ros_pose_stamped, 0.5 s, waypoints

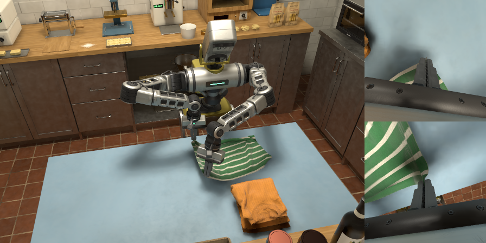R 269 -155 904, 0 0 -100, -17 -99 0, 3. L 517 -148 901, 27 -22 -94, -62 -78 0, 2. Base. Camera 1424 -397 1932, -78 12 -62, 18 98 -2
right_pose: {position: {x: 0.2694, y: -0.1552, z: 0.9039}, orientation: {x: -0.996, y: 0.084, z: 0.001, w: 0.000}}
right_gripper: {position: 0.0026}
left_pose: {position: {x: 0.5168, y: -0.1477, z: 0.9012}, orientation: {x: 0.929, y: -0.324, z: 0.168, w: 0.059}}
left_gripper: {position: 0.0020}
base: {forward: 0.0000, left: 0.0000, turn_left: 0.000}

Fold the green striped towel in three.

right_pose: {position: {x: 0.2706, y: -0.1334, z: 0.9821}, orientation: {x: -0.996, y: 0.084, z: 0.002, w: 0.000}}
right_gripper: {position: 0.0042}
left_pose: {position: {x: 0.5175, y: -0.1255, z: 0.9787}, orientation: {x: 0.927, y: -0.325, z: 0.176, w: 0.056}}
left_gripper: {position: 0.0026}
